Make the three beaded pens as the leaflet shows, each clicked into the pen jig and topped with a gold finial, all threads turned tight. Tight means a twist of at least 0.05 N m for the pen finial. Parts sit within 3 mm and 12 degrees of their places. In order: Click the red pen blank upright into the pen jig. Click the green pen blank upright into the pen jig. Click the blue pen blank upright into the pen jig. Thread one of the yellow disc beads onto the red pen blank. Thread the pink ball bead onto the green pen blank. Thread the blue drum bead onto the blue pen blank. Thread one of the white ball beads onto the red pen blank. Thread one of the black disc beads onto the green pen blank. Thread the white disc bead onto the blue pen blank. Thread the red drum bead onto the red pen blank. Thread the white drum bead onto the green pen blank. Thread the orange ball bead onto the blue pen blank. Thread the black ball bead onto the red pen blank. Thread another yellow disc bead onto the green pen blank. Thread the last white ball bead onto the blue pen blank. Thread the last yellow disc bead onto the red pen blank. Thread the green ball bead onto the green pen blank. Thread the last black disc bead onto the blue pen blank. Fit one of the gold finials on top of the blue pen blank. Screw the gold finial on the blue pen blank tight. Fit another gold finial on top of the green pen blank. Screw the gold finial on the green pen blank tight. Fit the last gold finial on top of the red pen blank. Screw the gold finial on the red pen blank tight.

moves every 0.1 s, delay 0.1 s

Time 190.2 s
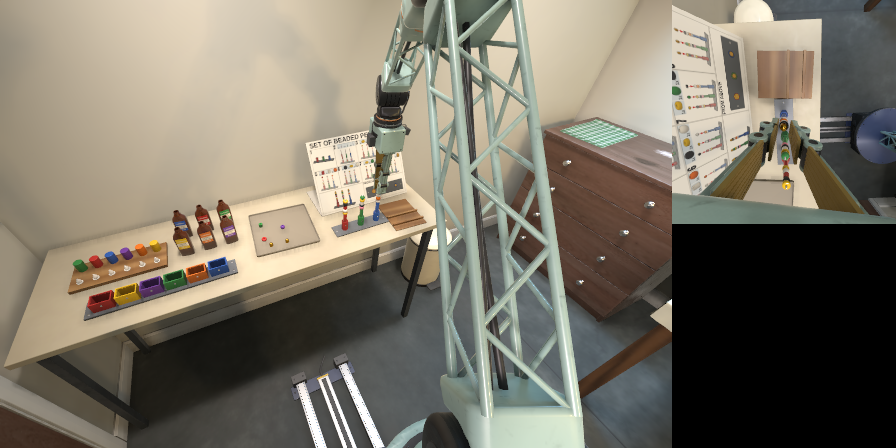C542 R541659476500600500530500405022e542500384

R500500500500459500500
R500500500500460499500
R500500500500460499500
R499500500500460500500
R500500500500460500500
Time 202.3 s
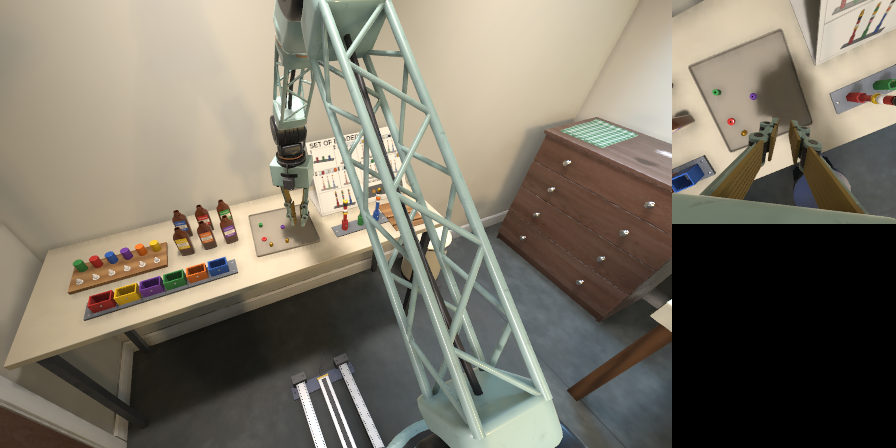C542 R465678448500600500600500492022e494504377

R479517492500475501500
R485512494500482501500
R491507497501490501500
R497502499501496501500
R499500499500499501500
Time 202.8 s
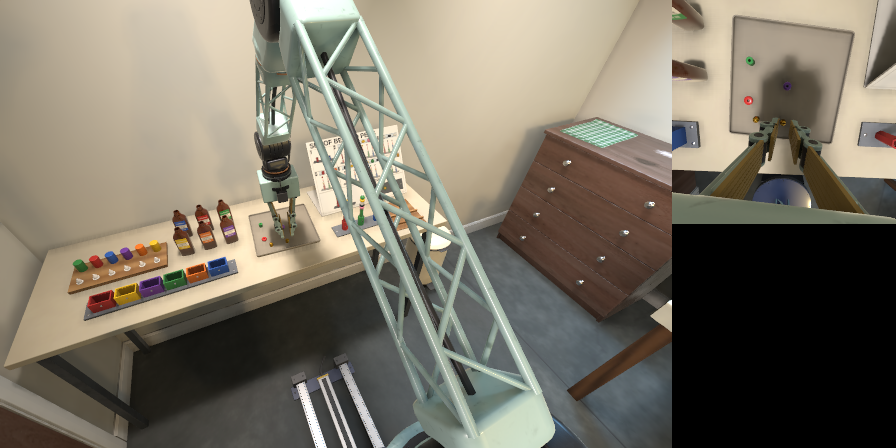C542 R455686444501600500594499533022e486510377

hold
hold
R500505500
R500510500
R500515500
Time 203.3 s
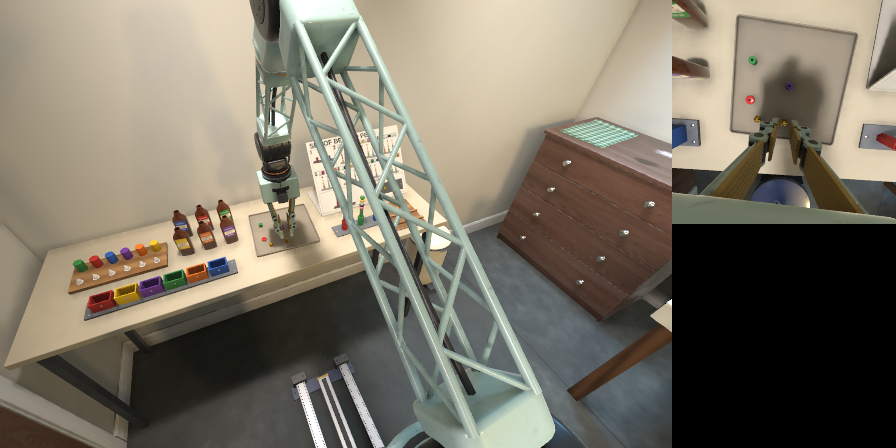C542 R454687444500600500594500534022e486510378

R500517500
R500515500
R500510499
R500504499
hold
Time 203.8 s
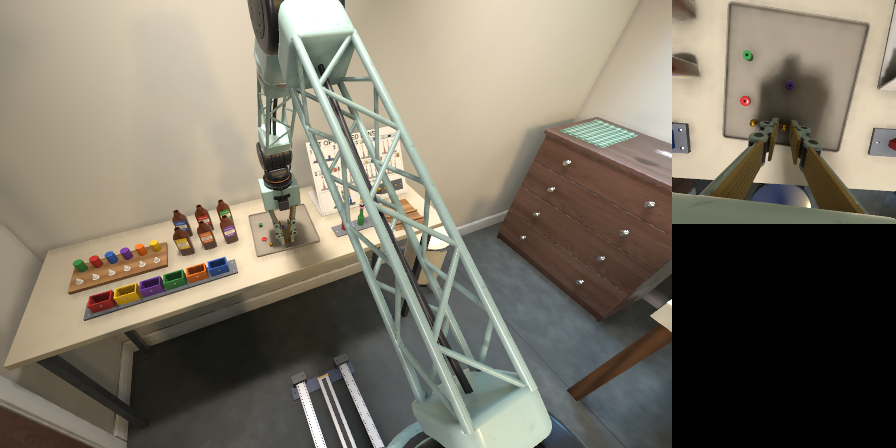C542 R454694444500600500594500534022e485515381

hold
R500500500500500500486
hold
hold
hold
hold
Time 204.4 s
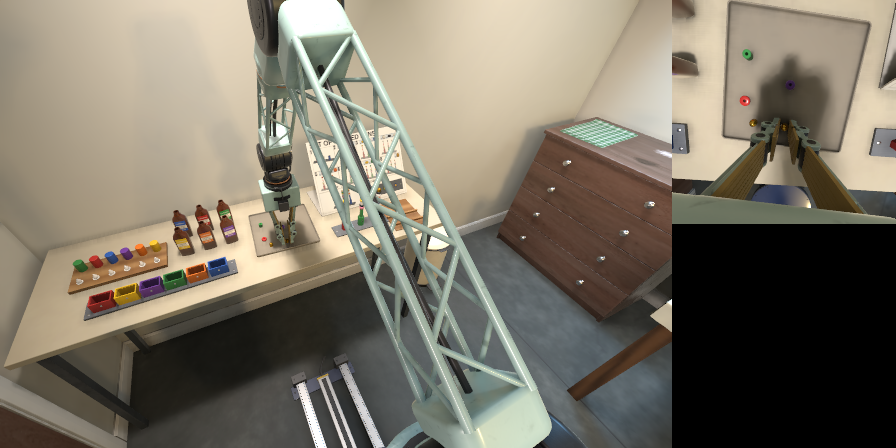C542 R454695444500600500594500534014e485515381

hold
R500500500500500500495
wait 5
R500493500
R501485501
R506474502500499500500
R514467505500497500500
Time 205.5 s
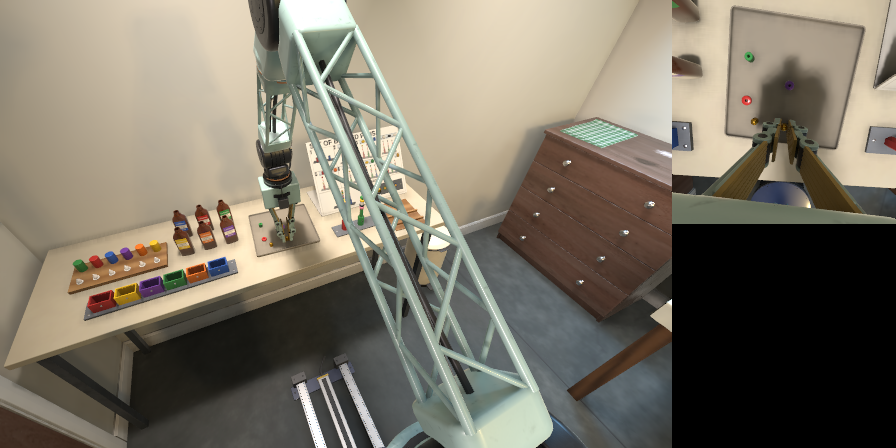C542 R455690444500600500594500534013e486513380

R526464509499496500500
R536466513499495500500
R541468515499494499500
R542467515499493499500
R542467515499493499500
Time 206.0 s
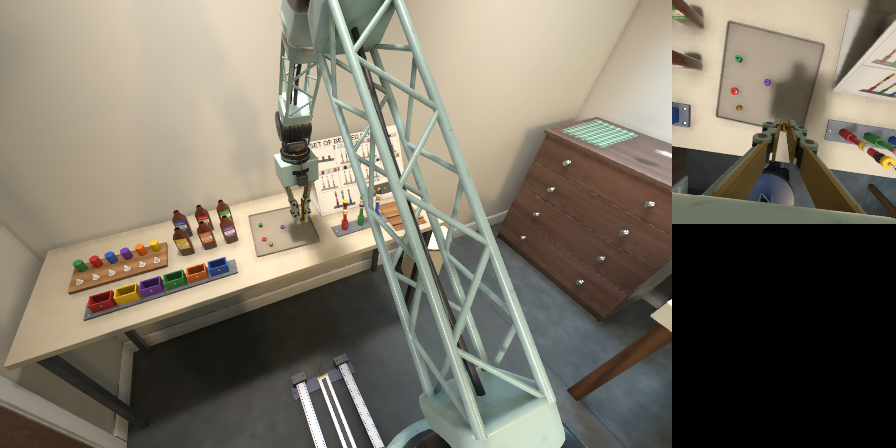C542 R471672450499600500591501543013e498501376

R542467515499493499500
R542468515500494499500
R544471516500494498500
R547478517500493498500
R549484518500493499500
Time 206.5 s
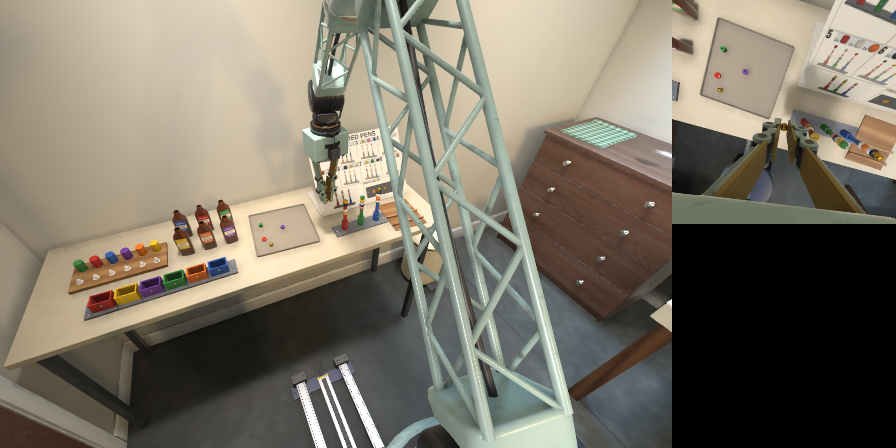C542 R494655458499600500584501554013e514492373

R550492518500493499500
R550498517500494499500
R544501516500495498500
R536500513501496498500
R524500509501497498500
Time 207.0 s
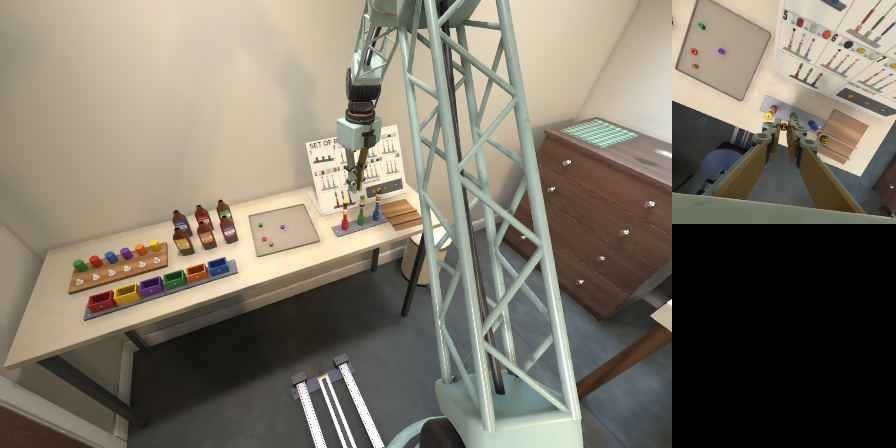C542 R519652467499600499578502563013e529493376

R514500505501498499500
R506500502
hold
hold
hold
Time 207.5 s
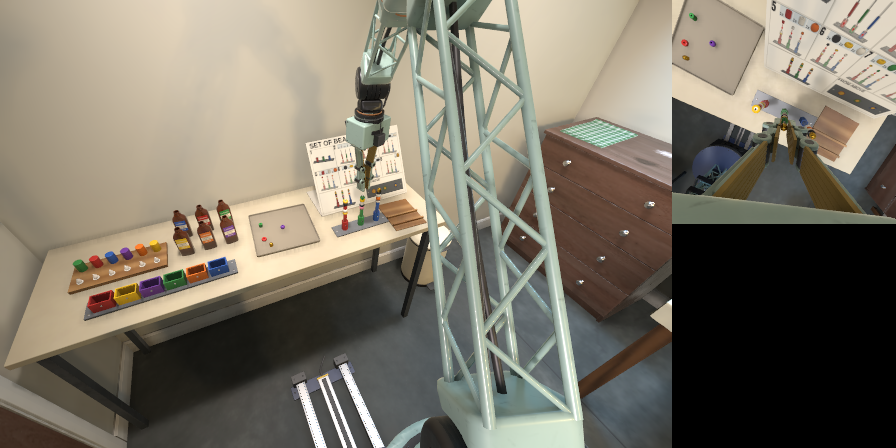C542 R525652469500600500576500565013e534494377

R500505501
R500510500
R500513500
R500512500
R500510500
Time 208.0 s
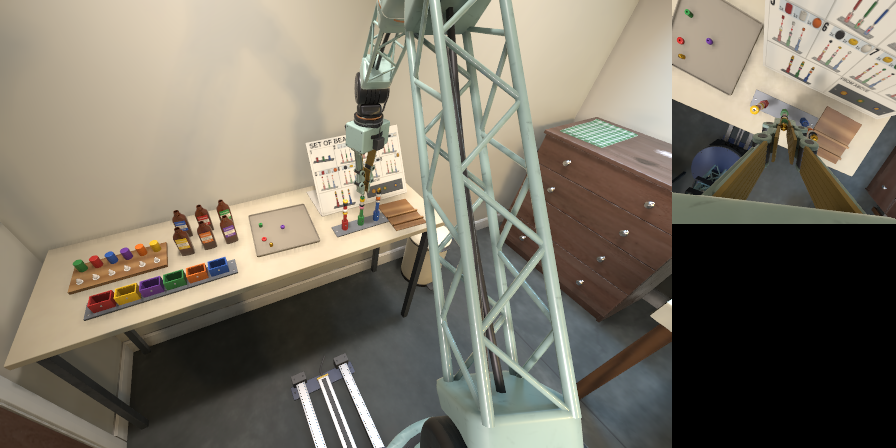C542 R525656469500600500576500565013e533495379

R500508500
R500505500
R500505500501502500500
R500504500500515500500
R500505500500529500500
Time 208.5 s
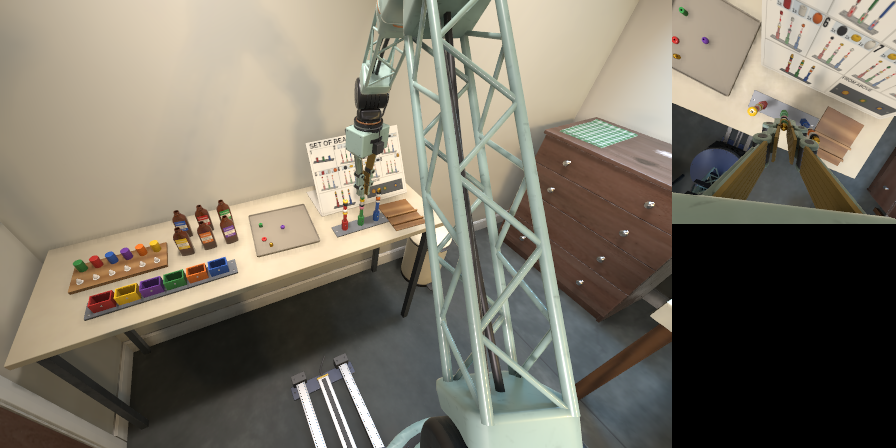C542 R525659469500600500578500562013e533497380

R500504500500537500500
R500504500500540500500
R500504500500541500500
R500504500500542500500
R500504500500542500500
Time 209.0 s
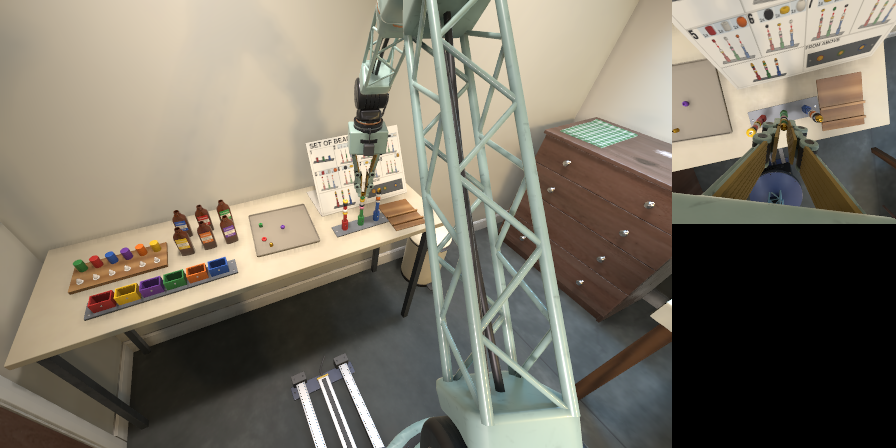C542 R525659469500600501600500496013e533497380

R500504500500541500500
R500504500500541500500
R500504500500542500500
R500504500500542501500
R500504500500541501500
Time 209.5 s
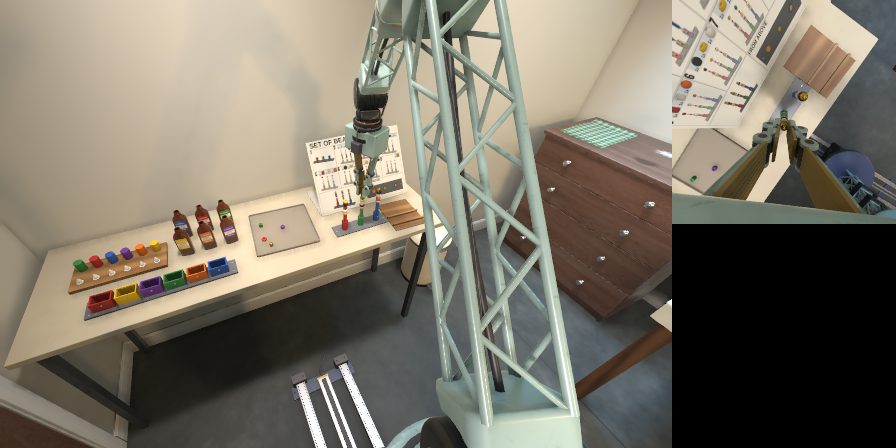C542 R525659469500600501569500427013e533497380

R500504500500541500500
R500504500499542500500
R500504500500542500500
R500504500500542500500
R500504499500542500500
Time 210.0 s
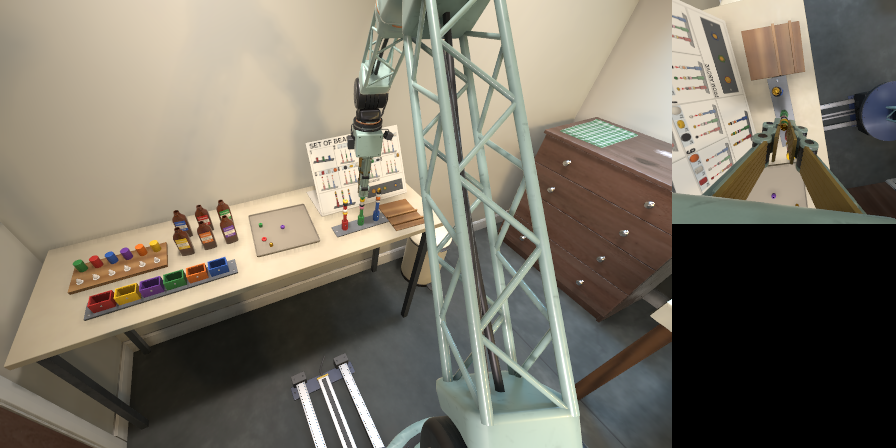C542 R525659469500600500499500400013e533497380

R500504500500541500500
R500504500500541501500
R500504500500541501500
R501504499500542500500
R500504499500541500500
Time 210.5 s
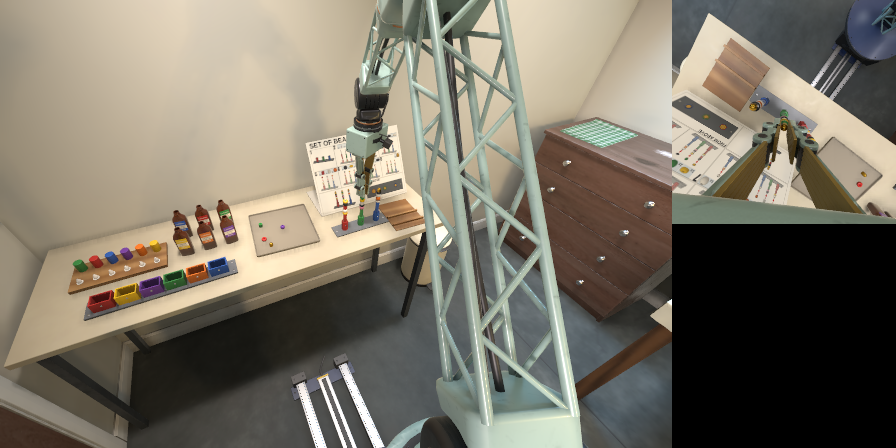C542 R525659469500600500429500429013e533497380

R500504499500535500500
R500504499499528500500
R500504499499516500500
hold
hold
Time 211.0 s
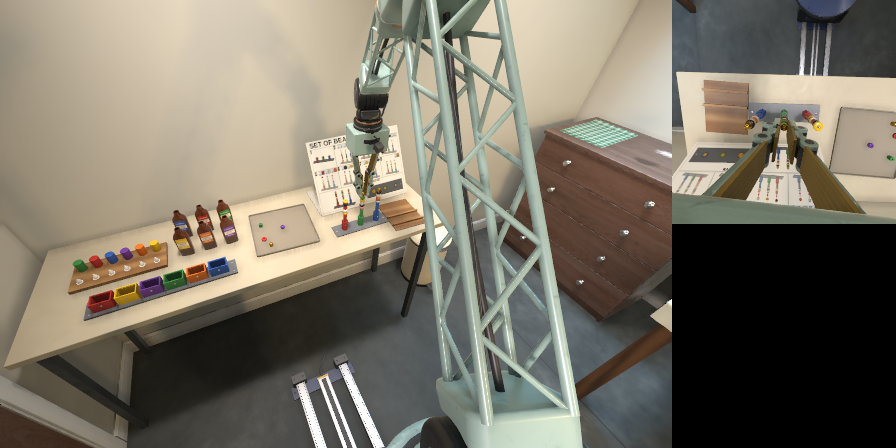C542 R525659469500600500405500470013e533497380

R500500500500500500500
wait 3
R500500500500500500510
R500500500500500500509
hold
hold
R500500500500499500500
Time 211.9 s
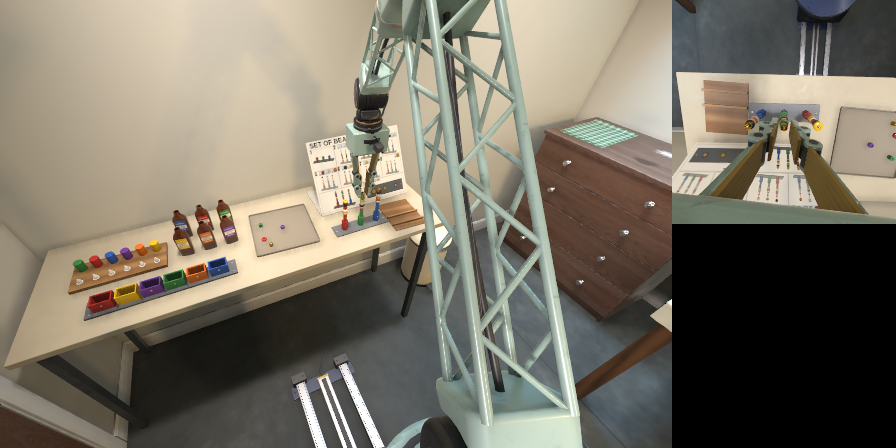C542 R525659469500600500404500471022e533497380

R500500500500487500500
R500500500500472500500
R500500500500463500500
R500500499500460500500
R500500500500460500500
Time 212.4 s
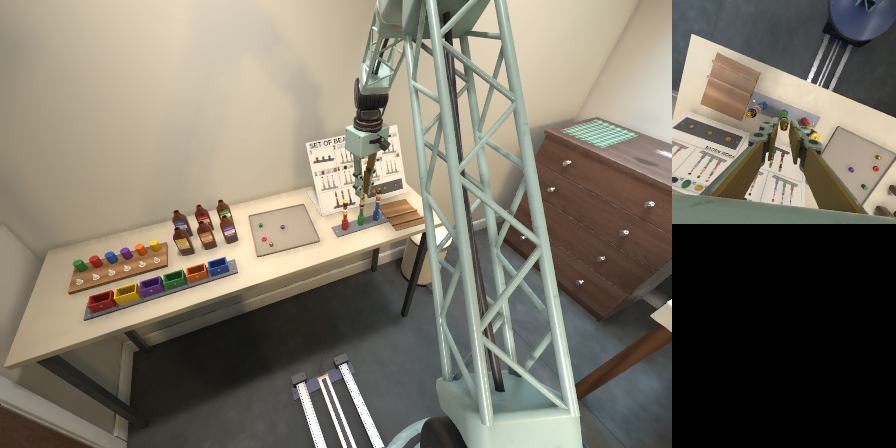C542 R525659469500600500425500434022e533497380

R500500500500460500500
R500500500500459500500
R500500500500459500500
R500500500500460500500
R500500500500460500500
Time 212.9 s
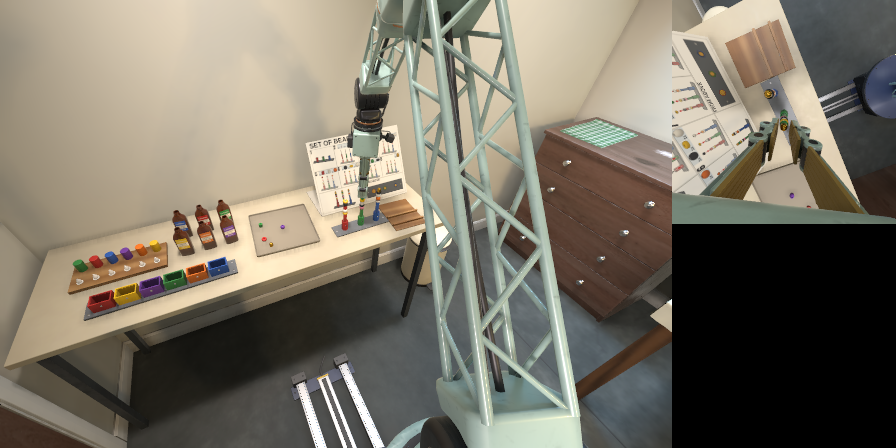C542 R525659469500600500492500400022e533497380

R500500500500460500500
R500500500500460500500
R500500500500459499500
R500500500500459499500
R500500500500460500500
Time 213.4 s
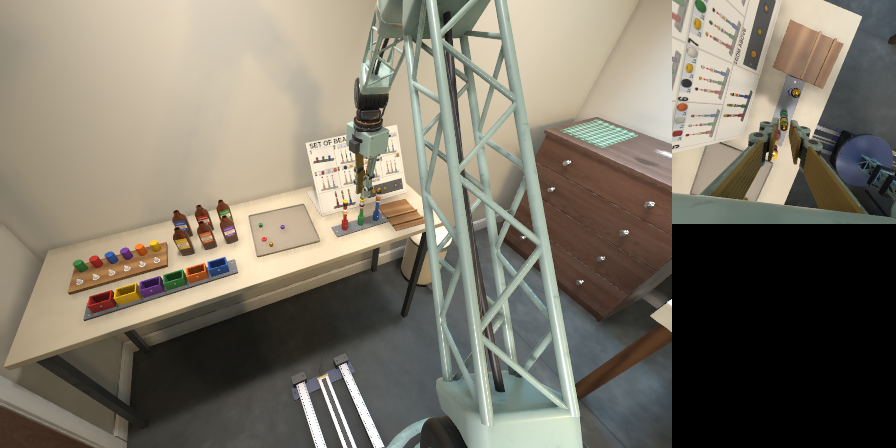C542 R525659469500600500564500423022e533497380

R501500500500460500500
R500500500500460500500
R499500500500460500500
R500500500500460500500
R500500500500460500500
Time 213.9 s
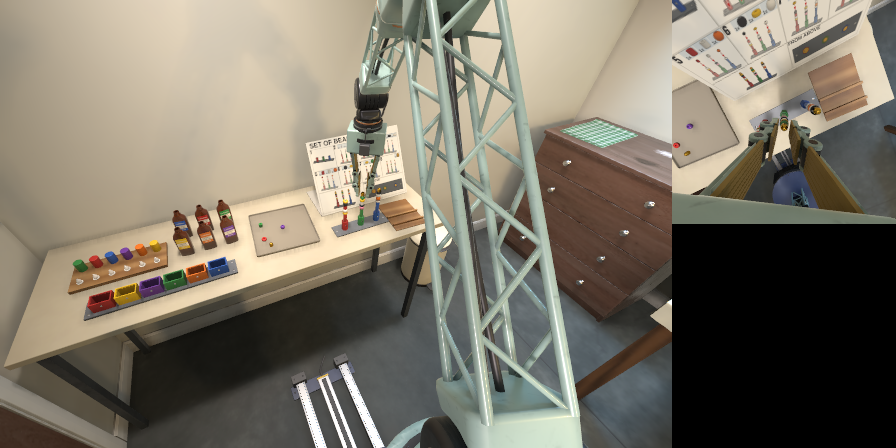C542 R525659469500600500599500488022e533497380

R500500500500459500500
R500500500500459500500
R500500500500460500500
R500500500500460500500
R500500500500460500500
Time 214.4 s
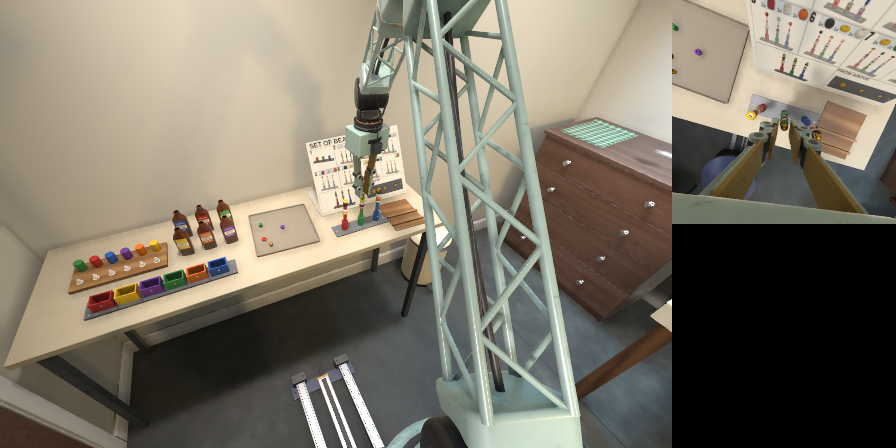C542 R525659469500600500580500560022e533497380

R501500500500460500500
R500500500500460500500
R500500500500459500500
R500500500500459500500
R500500500500460500500
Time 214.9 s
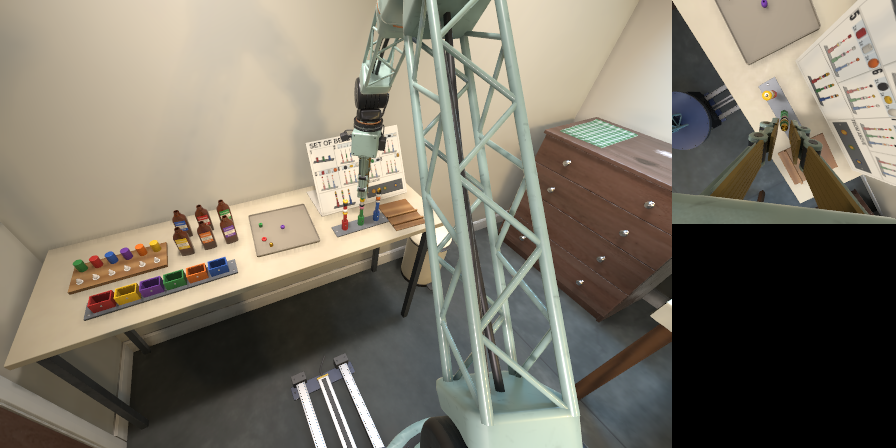C542 R525659469500600500516500599022e533497380

R500500500500460500500
R500500500501460500500
R500500500501460500500
R500500500500460500500
R500500500500460500500
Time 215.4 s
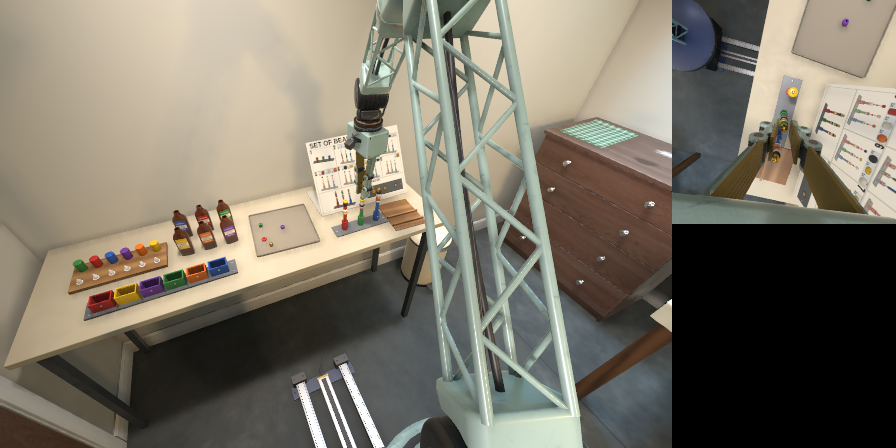C542 R525659469500600500450500587022e533497380

R500500500500459500500
R500499500500459500500
R500500500500464500500
R500500500500470500486
R500500500500480500500
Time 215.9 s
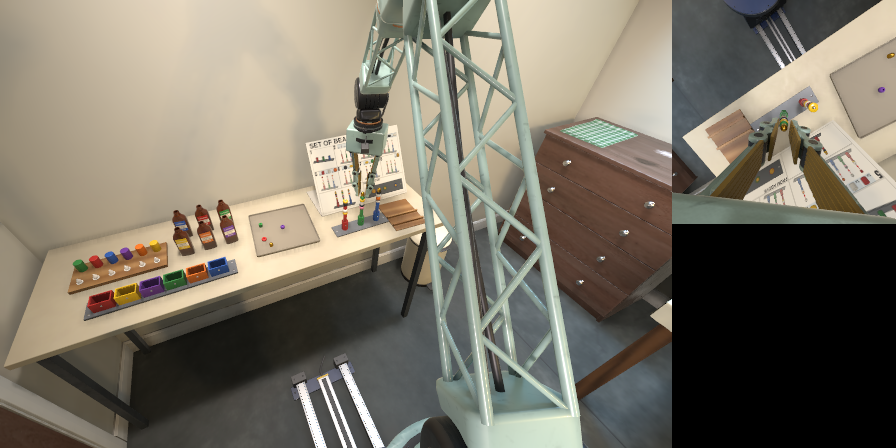C542 R525659469500600500403500524022e533497380

hold
R500500500500499500500
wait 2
R500500500500500500495
R500502500
R500504500500501500500
R500505500500512500500
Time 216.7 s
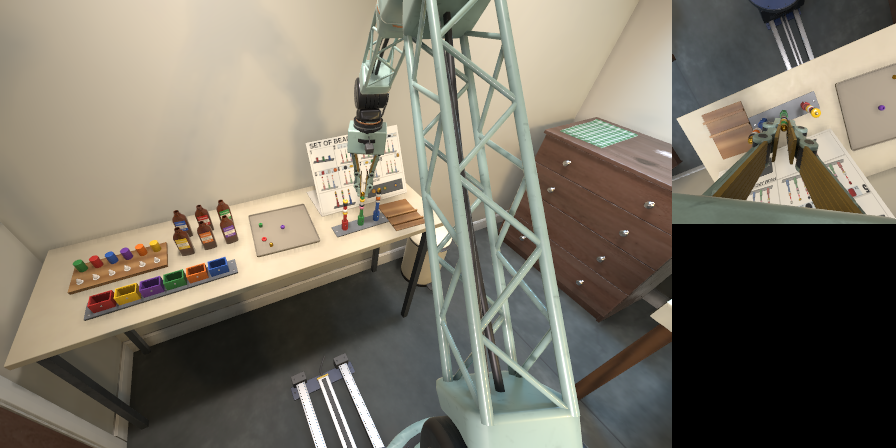C542 R525659469500600500401500512012e533497380

R500505500500527500500
R500505500500537500500
R500505500500540500500
R500505500500541500500
R500505500500541500500
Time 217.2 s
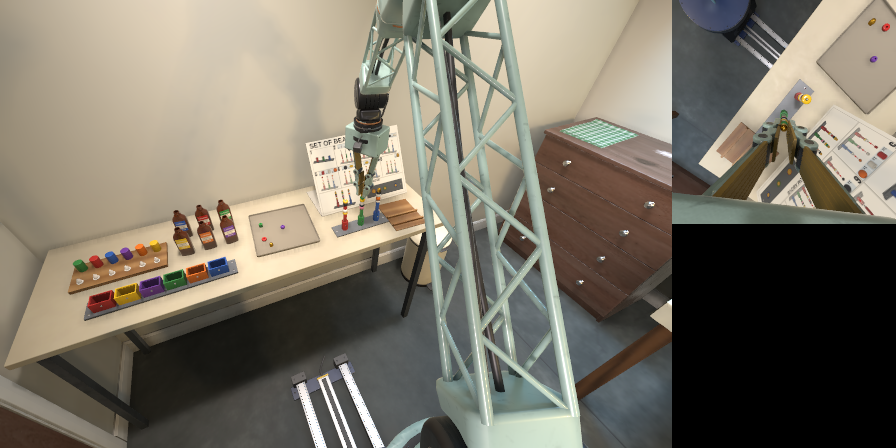C542 R525659469500600500423500563012e533497380

R500505500500541500500
R500505500500541500500
R500505500499541500500
R500505500499541500500
R501505500500541500500
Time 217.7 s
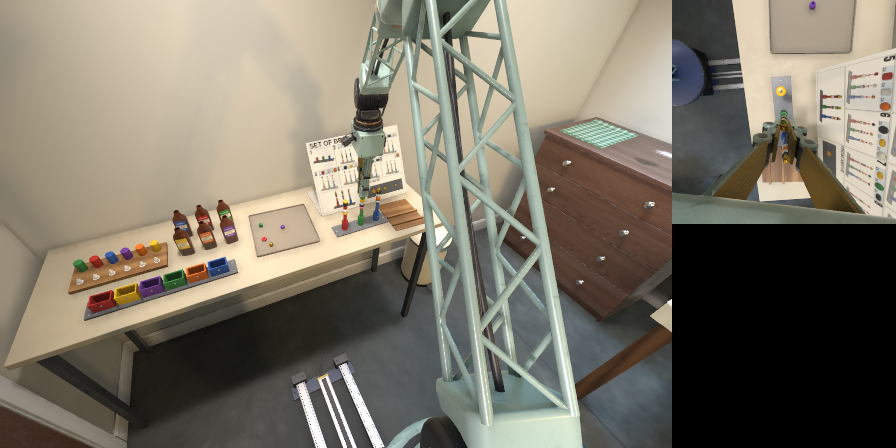C542 R525659469500600500488500599012e533497380

R501505499500541500500
R500505499500541500500
R500505500500541500500
R500505499499541500500
R500505499499541500500
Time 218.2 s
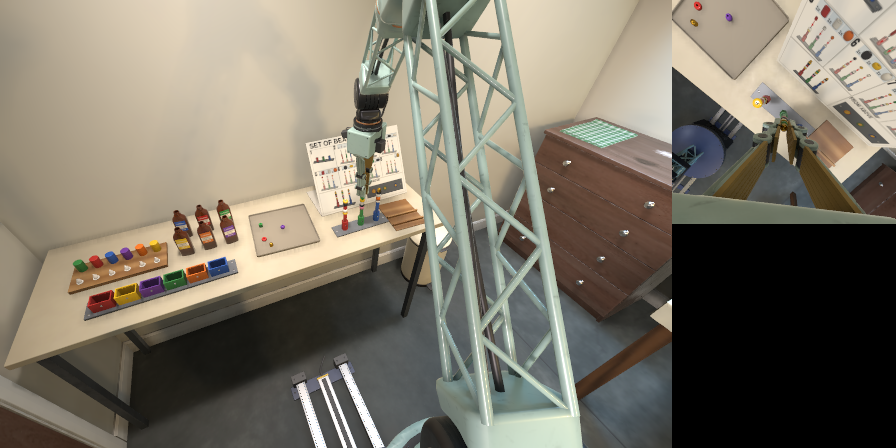C542 R525659469500600500560500580012e533497380

R500505499500541500500
R500505499500541500500
R500505499500541500500
R500505499499541500500
R500505499499541500500
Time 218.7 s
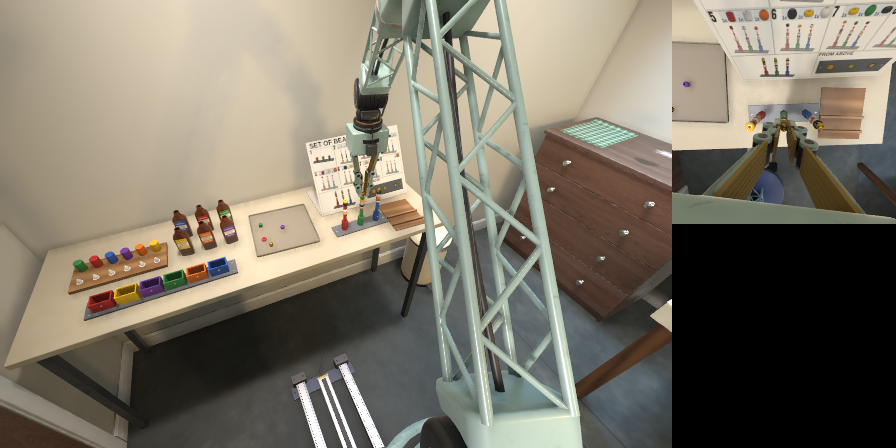C542 R525659469500600501599500516012e533497380

R500505499500541500500
R500505499500541500500
R500505499500541501500
R500504499500541501500
R500504499499541500500
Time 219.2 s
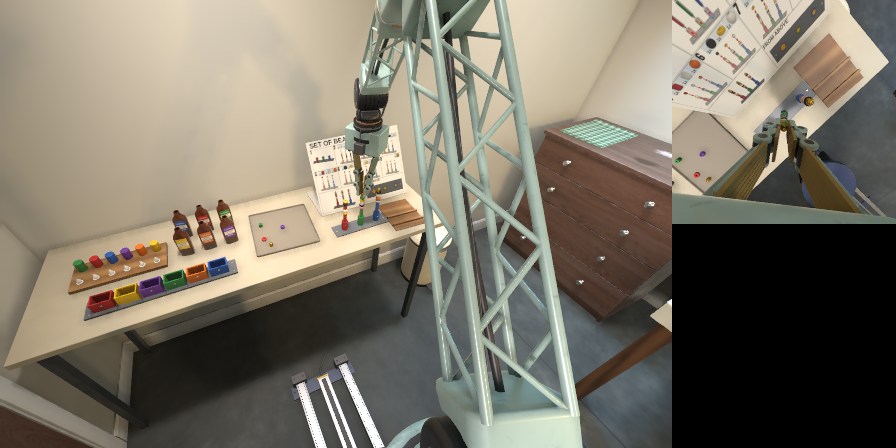C542 R525659469500600501582500443012e533497380

R500504499499541500500
R500504499500542500500
R500504499500541500500
R499504500500541500500
R499504500500541500500
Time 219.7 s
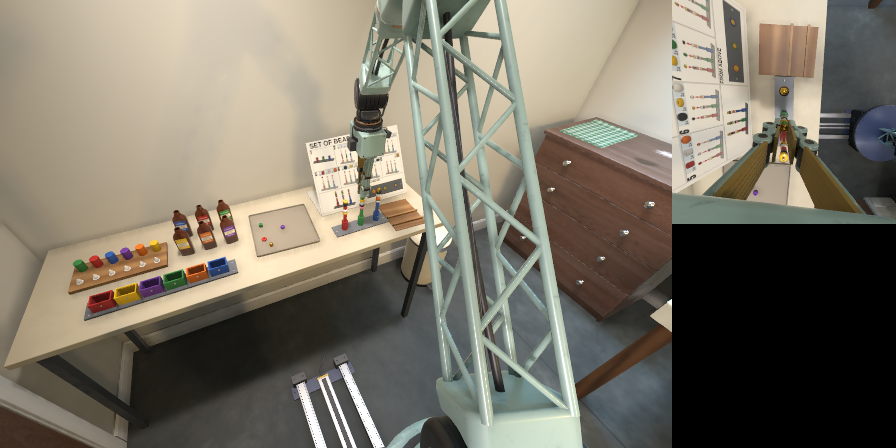C542 R525659469500600500520500402012e533497380

R500504499500541500500
R500504499500541501500
R500504500500541501500
R499504500500541500500
R499504500499541500500
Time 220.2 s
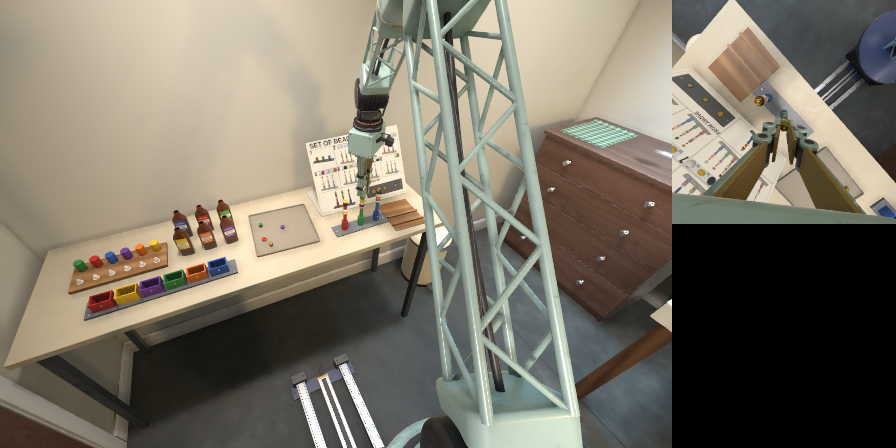C542 R525659469500600500447500415012e533497380

R500504500500541500500
R500504500500538500500
R500504500500532500500
R500504500500522500500
R500504500500510500500
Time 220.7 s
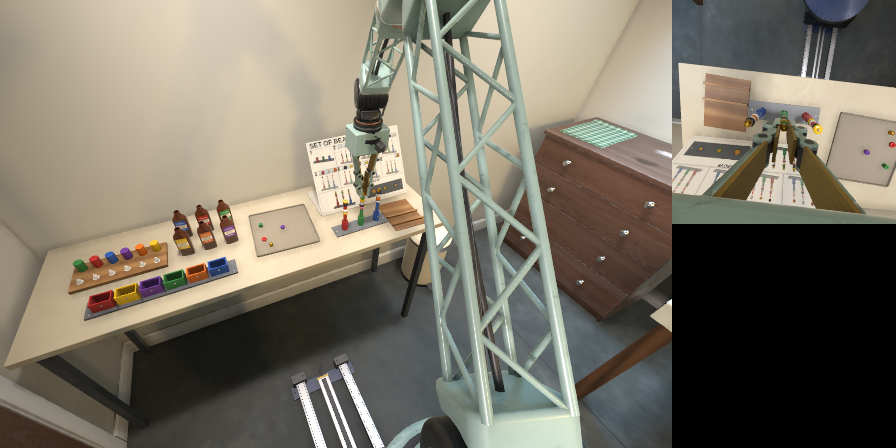C542 R525659469500600500407500463012e533497380

hold
hold
R500500500
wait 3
R500500500500500500510
hold
hold
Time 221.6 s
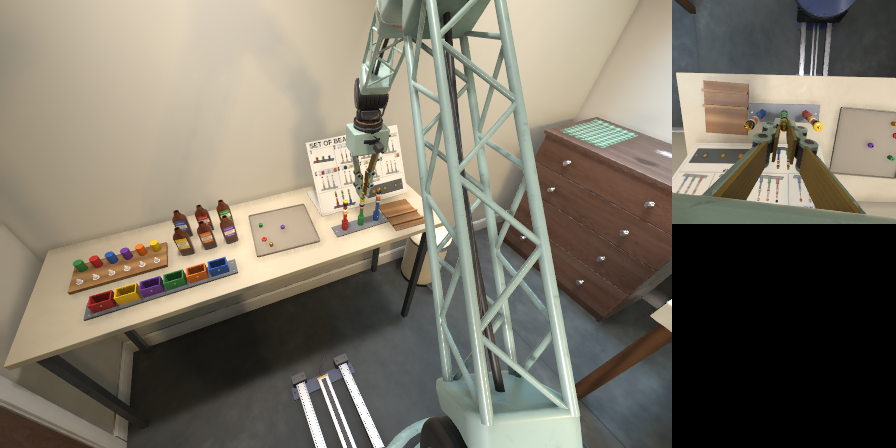C542 R525659469500600500404500471015e533497380

hold
R500500500500498500500
R500500500500486500500
R500500500500471500500
R500500500500462500500
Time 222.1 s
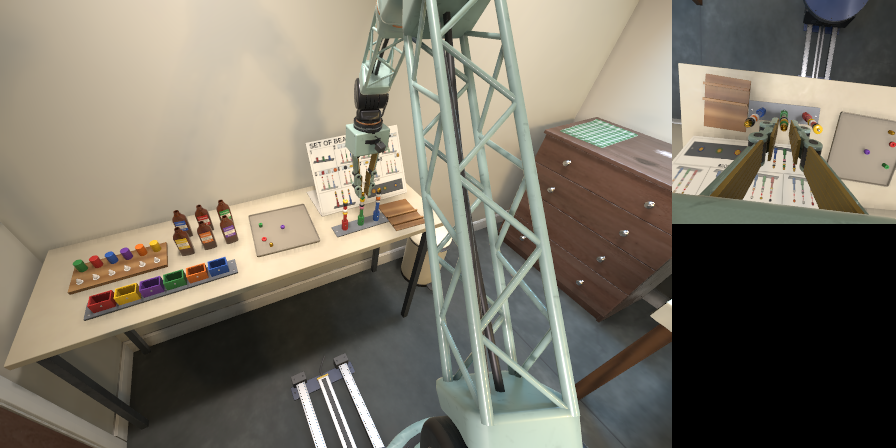C542 R525659469500600500410500457023e533497380

R500500500500460500500
R500500500500459500500
R500500500500459500500
R500500500500460500500
R500500500500460500500
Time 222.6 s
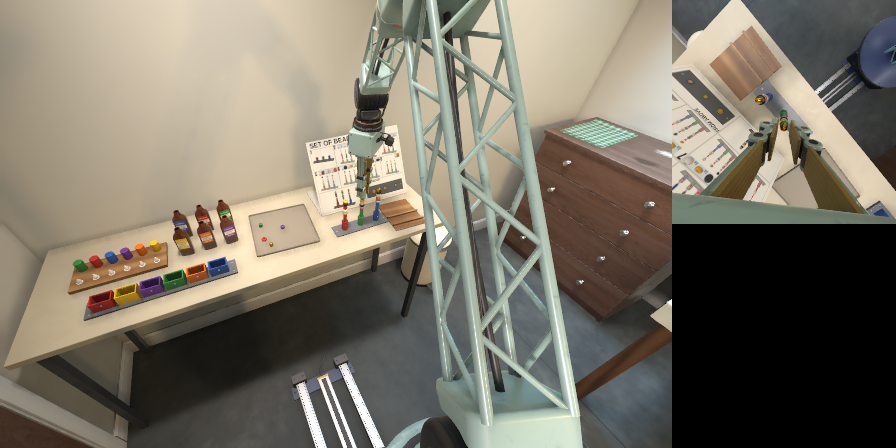C542 R525659469500600500464500407023e533497380

R500500500500460500500
R500500500500459500500
R500500500500459500500
R500500500500460500500
R500500500500460500500
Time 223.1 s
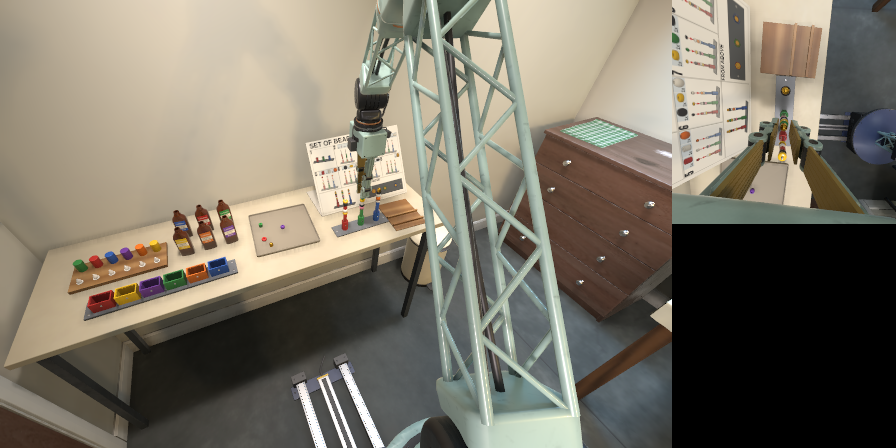C542 R525659469500600500539500408023e533497380

R500500500500460500500
R500500500500459500500
R500500500500459499500
R500500500500460499500
R500500500500460500500
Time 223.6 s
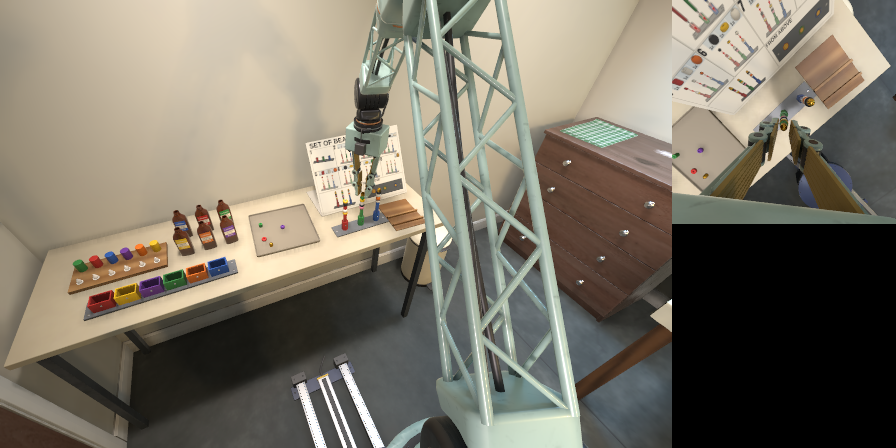C542 R525659469500600500592500460023e533497380

R500500500500460500500
R500500500500460500500
R500500500500460500500
R501500500500459500500
R500500500500459500500
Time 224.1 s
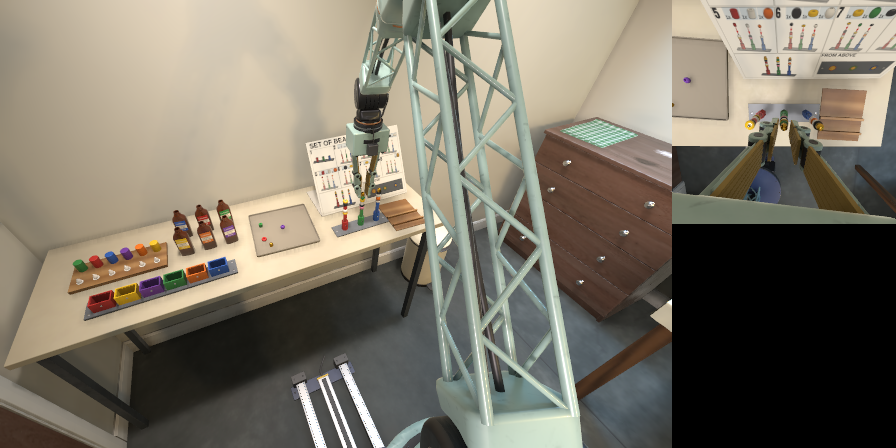C542 R525659469500600500594500535023e533497380

R499500500500460500500
R500500500500460500500
R500500500500460500500
R500500500500460500500
R500500500500460500500
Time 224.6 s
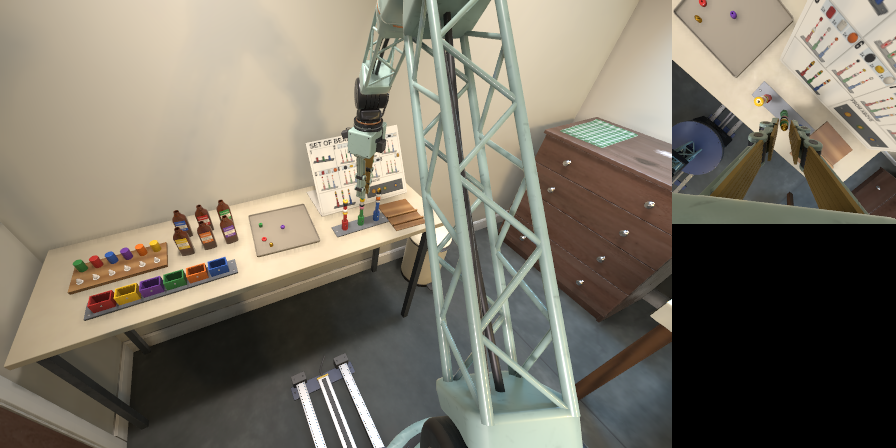C542 R525659469500600500544500590023e533497380

R500500500500459500500
R500500500500459500500
R500500500500460500500
R500500500500460500500
R500500501500460500500
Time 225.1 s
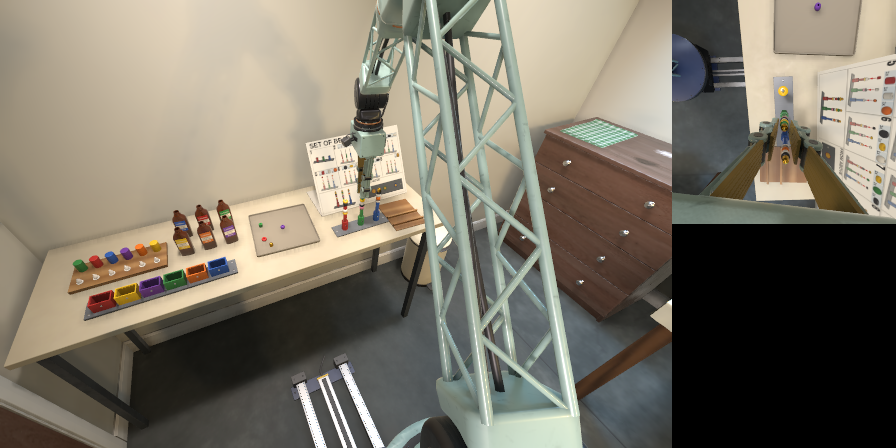C542 R525659469500600500469500595023e533497380

R500500501500460500500
R500500500500459500500
R500500499500460500500
R500500500500460500500
R500500500500464500500
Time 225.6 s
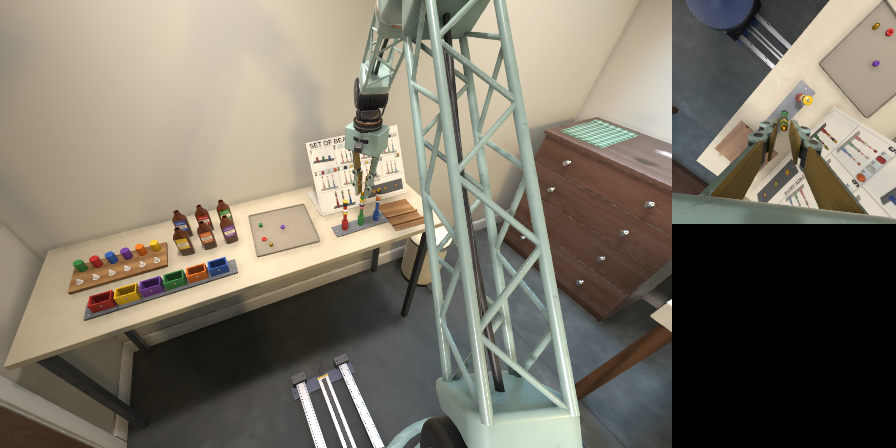C542 R525659469500600500412500547023e533497380

R500500500500470500485
R500500500500482500500
hold
R500500500500499500500
hold
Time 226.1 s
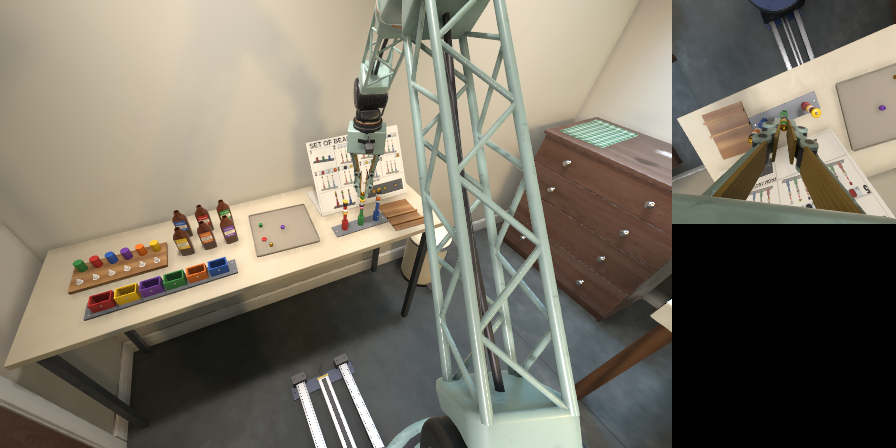C542 R525659469500600500401500512013e533497380

R500502500
R500504500500502500500
R500504500500513500500
R500505500500528500500
R500505500500538500500
R500505500500541500500
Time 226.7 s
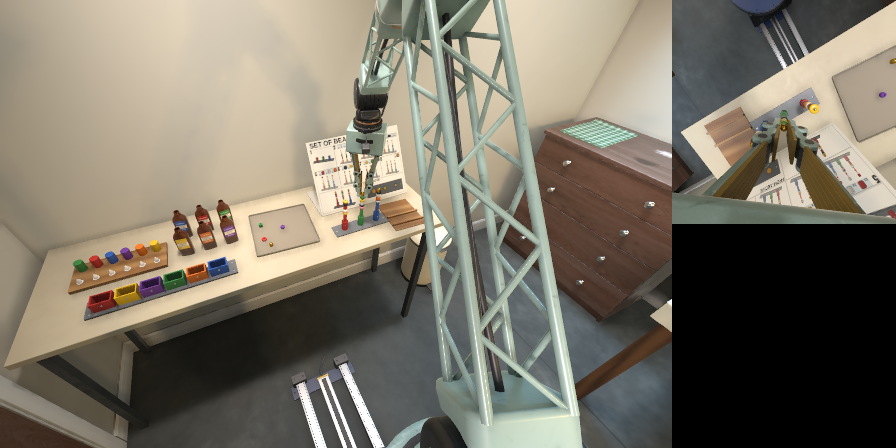C542 R525659469500600500403500525013e533497380

R500505500500541500500
R500505500500541500500
R500505500500541500500
R501505500500541500500
R501505500500541500500
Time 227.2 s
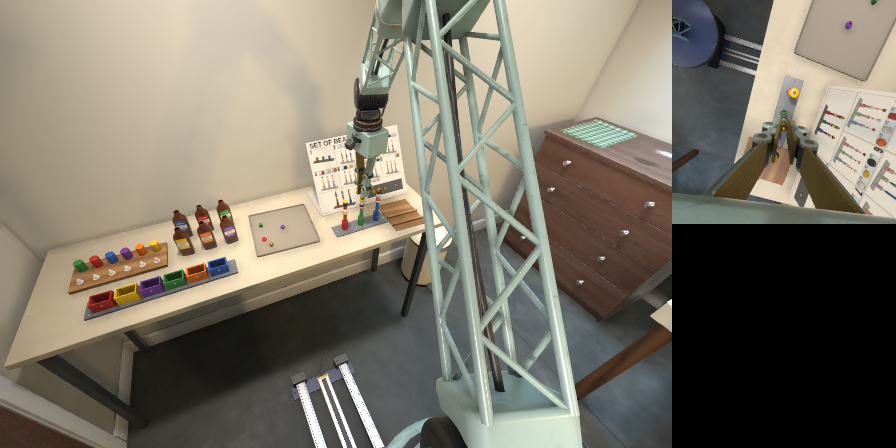C542 R525659469500600500453500588013e533497381

R500505500500541500500
R500505500500541500500
R500505499500541500500
R501505499500541500500
R500505500500541500500
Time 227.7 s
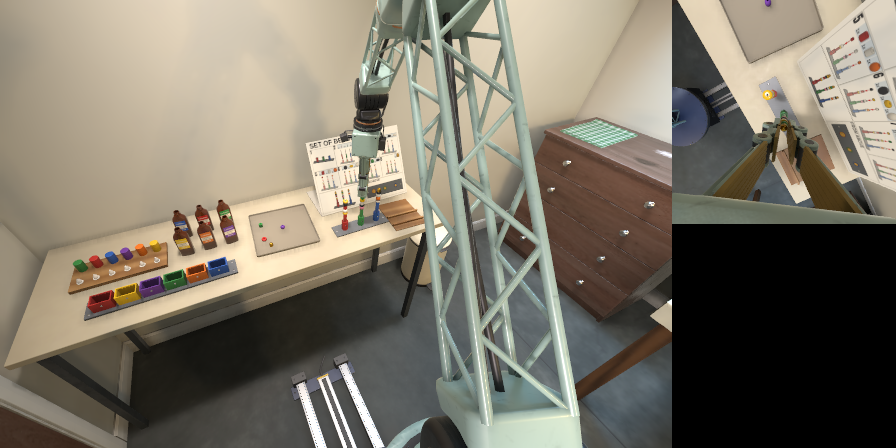C542 R525659469500600500520500598013e533497380

R500505500499541500500
R500505499499541500500
R501505499500542500500
R500505499500542500500
R500505499500541500500
